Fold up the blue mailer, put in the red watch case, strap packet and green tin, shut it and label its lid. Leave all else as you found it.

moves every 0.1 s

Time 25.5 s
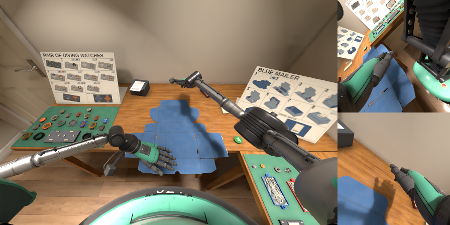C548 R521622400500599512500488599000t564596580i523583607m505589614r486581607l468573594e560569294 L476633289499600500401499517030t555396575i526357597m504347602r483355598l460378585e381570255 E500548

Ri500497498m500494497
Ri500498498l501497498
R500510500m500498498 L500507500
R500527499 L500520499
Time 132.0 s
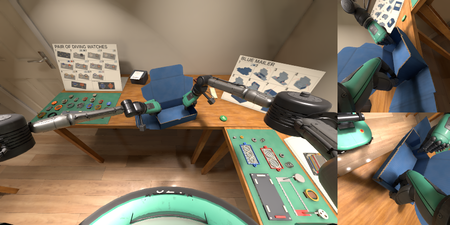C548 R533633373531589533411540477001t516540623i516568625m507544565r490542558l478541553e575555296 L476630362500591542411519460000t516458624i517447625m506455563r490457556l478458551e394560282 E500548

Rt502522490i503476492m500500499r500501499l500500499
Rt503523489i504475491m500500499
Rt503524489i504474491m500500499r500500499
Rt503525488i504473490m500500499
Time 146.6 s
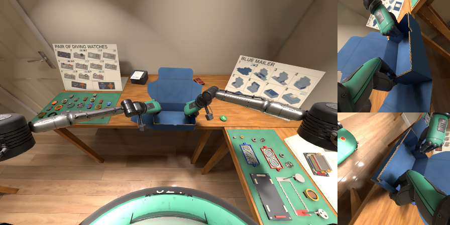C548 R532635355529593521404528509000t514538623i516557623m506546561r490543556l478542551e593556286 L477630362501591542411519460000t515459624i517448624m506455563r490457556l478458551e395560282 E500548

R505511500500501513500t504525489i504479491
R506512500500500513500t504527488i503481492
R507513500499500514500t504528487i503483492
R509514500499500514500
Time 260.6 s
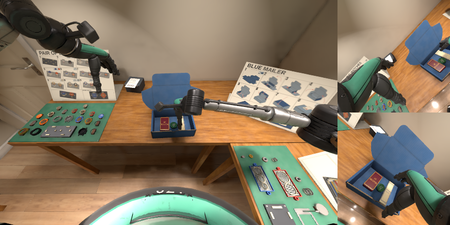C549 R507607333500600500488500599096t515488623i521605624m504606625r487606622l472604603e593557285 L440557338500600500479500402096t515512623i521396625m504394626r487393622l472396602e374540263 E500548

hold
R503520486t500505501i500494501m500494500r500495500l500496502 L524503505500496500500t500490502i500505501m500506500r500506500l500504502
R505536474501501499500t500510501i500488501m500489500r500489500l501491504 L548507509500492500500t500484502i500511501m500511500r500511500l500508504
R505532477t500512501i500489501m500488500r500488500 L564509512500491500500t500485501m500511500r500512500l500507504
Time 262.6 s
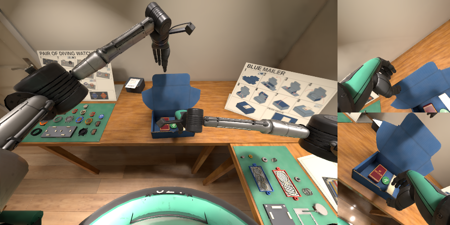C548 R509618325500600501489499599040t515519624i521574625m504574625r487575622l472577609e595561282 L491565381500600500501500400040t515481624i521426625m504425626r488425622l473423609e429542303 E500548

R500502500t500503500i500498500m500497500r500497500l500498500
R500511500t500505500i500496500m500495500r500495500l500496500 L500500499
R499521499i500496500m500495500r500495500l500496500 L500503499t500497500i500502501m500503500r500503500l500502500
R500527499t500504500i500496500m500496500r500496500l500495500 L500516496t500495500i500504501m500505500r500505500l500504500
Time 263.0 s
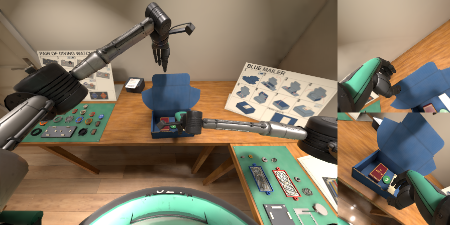C548 R509621325500600500489500599033t515523624i521572625m504570625r487571622l472574609e594563281 L491565381500600500501500400040t515481624i521426625m504425626r488425622l473423609e429542303 E500548

R500526500i500499500m500499500r500494500l500494500 L500530493i500505500l500504500
R500517501t501512497i500494499m500497499l500494500 L500540491t500494499i500504499m500502499e489518495
R500507500t500503500i500496500m500495500r500496500 L501538492t500499500i500504500m500503500r500502500
Rt499502500r500494500l500494500 L500525495t500497500i500505500m500505500r500505500l500505500
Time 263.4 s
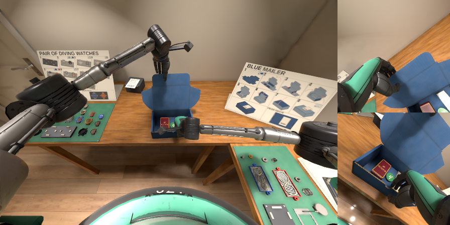C549 R508629325500600500489500599019t516531623i521566625m504566625r487565622l472567609e593566280 L491579378500600500501500400028t515474624i521432625m504431625r488430622l472428609e425548301 E500548

Rt499499501i500497500m500496500l500494500 Lt500497500i500505500r500505500
Rt500502501i500496501m500495500r500494500l501494500 L500500499t500496500i500506500m500505500r500505500l500505500
Rt500503500i500496500m500495500r500494500l501494500 Lt500496500i500505500m500505500r500505500l500505500
Rt500504500i500495500m500495500r500494500l500494500 Lt500497500i500505500m500505500r500505500l500505500
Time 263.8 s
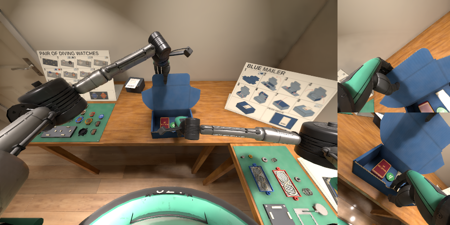C548 R509629325500600501489499599016t515531624i521563626m504560625r487558622l472560609e593566280 L491582378500600500501500400019t515471624i521438626m504436625r488436622l472433609e425550301 E500548

Rt500505500i500494500m500495500r500494500l500494500 Lt500496500i500506500m500505500r500505500l500506500
Ri500495500m500495500 Lt500496500i500506500m500505500r500505500l500506500
Rt500504500i500494500m500495500 Lt500496500i500506500m500505500r500506500l500506500
Rt500505500i500494500m500496500 Lt500496500i500506500m500505500r500506500l500506500
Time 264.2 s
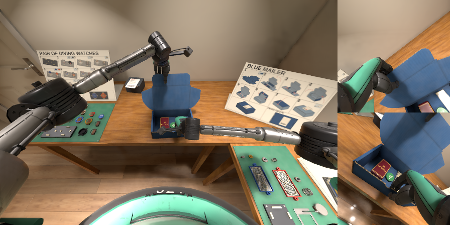C548 R509629325500600501489499599003t515536624i521555626m504554626r487552622l472553609e593566280 L491582378500600500501500400006t515466624i521445626m504444626r488444622l472442610e425549301 E500548

Rt500505500i500495500m500497500 Lt500496500m500505499r500506500l500505500
Rt500504499i500497499m500498499r500498499l500498500 Lt500496500m500504500
Rt501515494i499491496m500495497r501497499l500496500 Lt501489497i500508497m500502499r500506500l501506500
Rt503525488i499486493m500492495r501495498 Lt502478491i499514494m500504497
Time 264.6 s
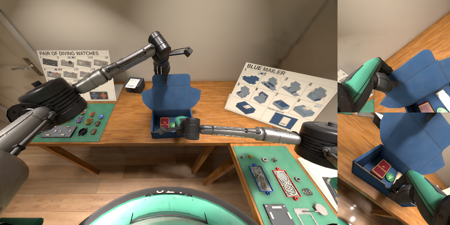C548 R509629325500600501489499599000t515538625i521552626m504552626r487551622l472552610e593566280 L491582378500600500501500400002t515465625i521448626m504449625r487449622l472446610e425549301 E500548

Rt504531484i499485492m500492495 Lt504469485i498517492m500506496r501505497l501503499
Rt504530485m501493496 Li498515493r501507497l502504498
Rt503530485i498483492m501491496l501498499 Lt503469485i498516493m501506497r501506497
Rt503530486 Lm501505498l501503499
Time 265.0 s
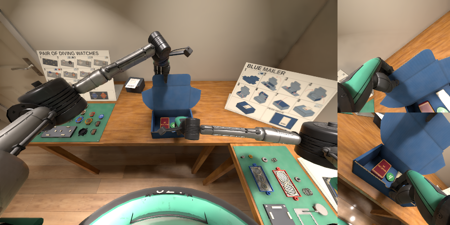C548 R509629325501600501489500599000t516540624i521552625m504551625r488551622l472550610e593566280 L491582378500600500501500400000t516463624i523451625m504450624r487451622l472449610e425549301 E500548

Lr502506497
Li500516493
hold
hold
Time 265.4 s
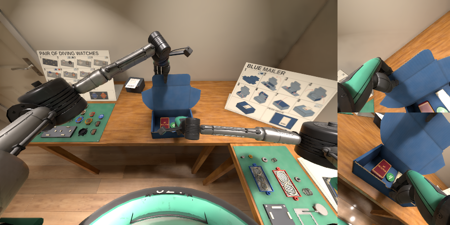C548 R509629325500600501489499599000t515539624i519552625m503551625r488551622l472549609e593566280 L491582378500600500500500400000t515463624i519451625m504450624r487451622l471449610e425549301 E500548

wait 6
L500500501
hold
hold
hold
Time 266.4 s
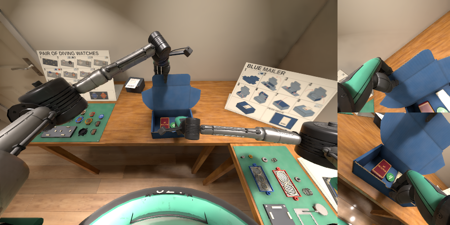C548 R509629325500600501489499599000t515539624i519552625m503551625r488551622l472549609e594566280 L491582378500600500501500400000t515463624i520451625m504450624r487451622l471449610e425549301 E500548

L501495481
L502491462
Rl500498499 L503492449
L503497448
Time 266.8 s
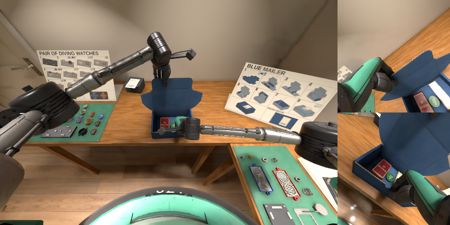C548 R509629325500600501489500599000t515539624i519552625m503551625r488551622l471549609e594566280 L492579363500600501501501400000t515463624i520451625m504450624r488451622l472451609e419551299 E500548

L503502450e485506493
L503507454e488506494
L503510459e491508494
R500499501500500500500 L503511465i500515493m500503498e494509495
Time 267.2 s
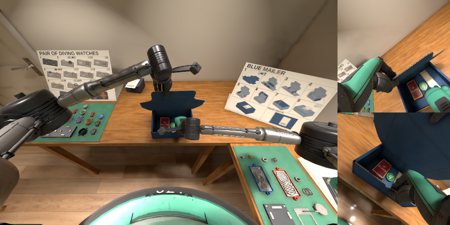C548 R509629325500600500489500599000t515539624i519551625m503551625r488550622l471549609e594566280 L493582346500600501501501400000t515463624i520451625m504451624r488452622l473452609e414554296 E500548

L502507479
L501504491
hold
Rt502524490i500488495m502493497r500498499l501499500 L501500502
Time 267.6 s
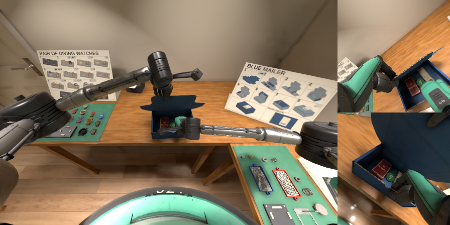C548 R509629325500600500488500599000t515539624i519551625m503551625r488550622l471549609e594566280 L493584342500600502501502400000t515463624i519450625m504450624r488452622l473452609e413556295 E500548

Rt501508497i500496498m501498499r500499500l501500500 L500495513
Rt500499500i500501500m499500500r500501500l500501500 L499490526
Rt500499500i500501500m499501500r500501500l499502500 L499489533
Rt500499500i500502500m499502500r500502500 L499492534
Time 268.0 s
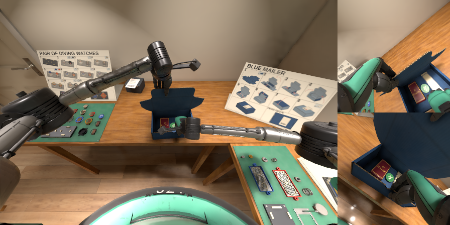C548 R509629325500600500488500599001t514536625i519552625m502552626r487551622l471551609e594566280 L493581352499600500501500400000t515463624i519450625m504450623r488452622l473452609e415554297 E500548

Rt500499500i500503500m500503500r500503500l500502500 L498495533
Rt501496500i500507500m500507500r500507500l500506500 L498498530
Rt501491499i501512500m501511499r501510500l500515500 L499503520
R500495499t500499500i501502500m501503500r500504500l501507500 L500508508m501503499
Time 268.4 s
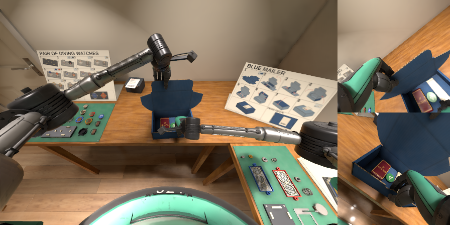C548 R509629326500600501489500599016t515530624i520562625m503561625r488560622l471561610e594566280 L492580362500600500501500400000t515462624i519450625m504450623r488452622l473452609e418552298 E500548

R502474500500500501500t500497500i501504500m501505500r500506500l501506500e506488502
R509453503500500504500t500493500i501507500m501508500r500509500l501509500e516477499 L500508500
R530453510500501511500t500486500i501514500m501513500r500515500l499513500e538469479
R550467516499501519500t500485500i501516500m500514500r500511500l500514500
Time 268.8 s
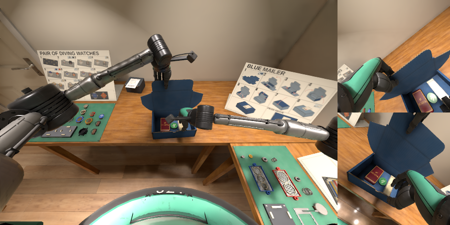C548 R513615327494600501489498599030t515523625i521569625m504569625r488570622l472571610e601559278 L492580362500600501501501400000t515462624i519450625m505450624r488452622l473452609e419552299 E500548

R563477520499501523500t500491500m500511500r500510500l501511500
R564480521499501525500i500505500m500506500
R561482520500501524500
R556484520500501523500
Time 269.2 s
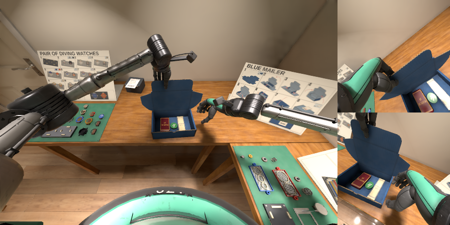C548 R538606335459591500492496600050t515514625i521579625m504579625r488579622l473581610e619546255 L492580363500600501501501400000t515462624i519450625m505450624r488452622l473452609e418552299 E500548

R547487526500501521500
R536491534499501519500
R527494539499501518500
R520497547499500519500e490524519
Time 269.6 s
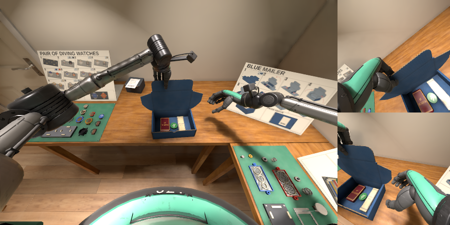C548 R551602348436577500494495600050t515514625i521579625m504579625r488579622l473581610e620543251 L492580363500600501501501400000t515462624i519450625m505450624r488452622l473452609e418552299 E500548

R515500556499500520500
R508502547499499517500
R503501526 Lm500503500l499500500
hold
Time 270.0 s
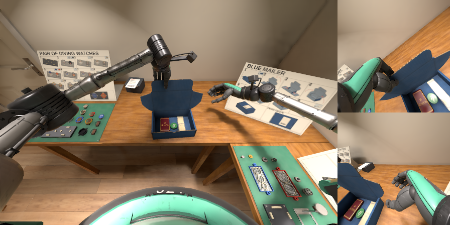C548 R554602363423564498494495600050t515514625i521579625m504579625r488579622l473581610e614555260 L492580362500600501501501400000t515462624i519450625m505450625r488452622l472451609e418552298 E500548

hold
hold
hold
hold
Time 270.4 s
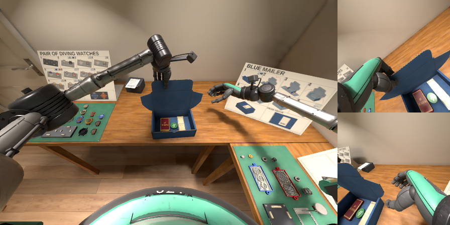C548 R554601363424564499494495600050t515514625i521579625m504579625r488579622l473581610e614555261 L492580363500600501501501400000t515462624i519450625m505450625r488452622l472451609e418552299 E500548

R499501502
R499501503
R500501503
hold
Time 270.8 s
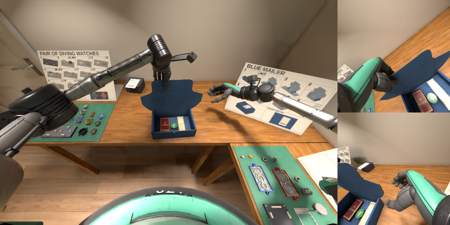C548 R554602363424565499494495600050t515514625i521579625m504579625r488579622l473581610e614555261 L492580363500600501501501400000t515462624i519450625m505450625r488452622l472451609e418552299 E500548

hold
hold
R474501496500500494500
R452502491501500489500
R455501484502502491500
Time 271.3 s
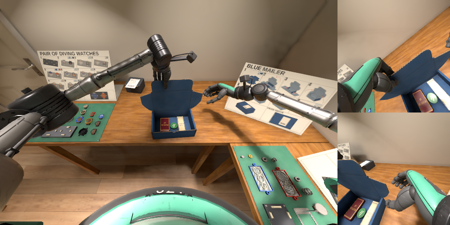C548 R545602362429570499493495600050t515514625i521579625m504579625r488579622l473581610e613553263 L492580363500600501501501400000t515462624i519450625m505450625r488452622l472451609e418552299 E500548

R477502479503505496500e508483493
R491503475503506500500e511485485
R492502474504506501500e509493483 Li500514494m500504498l501501500
R488503474503506501500e507505480
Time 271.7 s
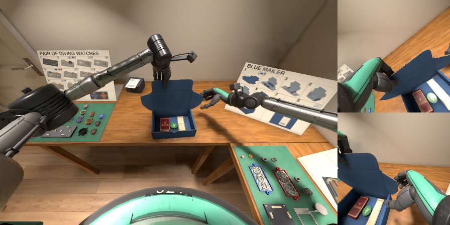C548 R538603353431572508501490599052t515514625i521583625m504580625r488579622l473581610e617547258 L492580362500600501501501400000t515462624i519450625m505450625r488452622l472452609e418552299 E500548

R480503479503506500500i500496500e502517484
R475503486503507500500i500495500e496527490 Lt505470485i501515493m500503498
R472503491504508500500i501494500
R472503492504509500500 Li500514494l499500500
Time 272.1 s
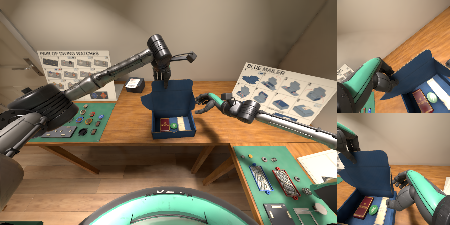C548 R530603346433572519511485598051t515514625i520581625m504579625r488579622l473581610e616556253 L492580363500600501501501400000t515462624i521450625m504450624r488452622l473452609e418552299 E500548

R471503496505509500500i501495500 Lt504470486i499511496r501505497
R469502506505510500500
R470502516505511499500
R475502522505510499500
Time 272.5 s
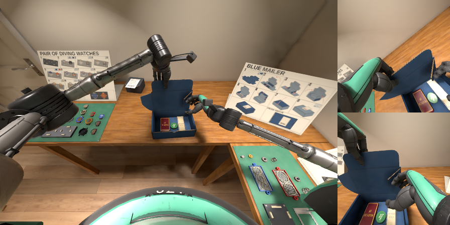C548 R518604348436570532523478595048t515514625i521575625m504579625r488579622l473581610e608571255 L492580363500600501501501400000t516462624i523450626m504450625r488451621l472452609e418552299 E500548

R485503520504508499500i501502500
R493502512i500503500 Lm500504498r501505497l501501499
R503502500499500500500i500503500
R512501484496494501500m500503501
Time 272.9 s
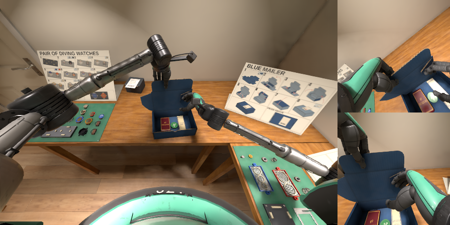C548 R514604352439569539529474592049t515514625i521578625m504578625r488579622l473581610e603577257 L492580363500600501501501400000t516461624i523449626m504450624r488452621l473452608e418552299 E500548

R516500479495492501500
R511500486 Li497513495r501503498
Ri500501500
R501501501
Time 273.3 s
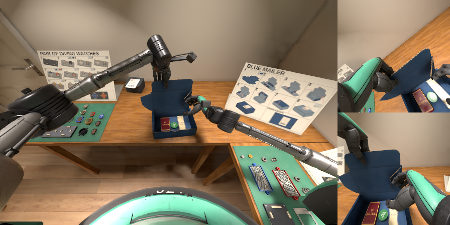C548 R518604345436570532523478595050t515514625i521579625m504580626r488579622l473581610e609571254 L492580363500600501501501400000t516461624i522449626m504450624r488451621l473452608e418553299 E500548

R501501502
R504500502499499499500t500502500i500498501m500497500r500498500 Lt502477490i498511495r500502499
R523494504497495497500t500508500i500493501m500491500r500492500l500494500 L501507500t501491497i499504499m500501500r500501500
R547486507495491493500t500512500i500488500m500487500r500488500l500490500 L501506500t500501500i500499500m500499500r500499500
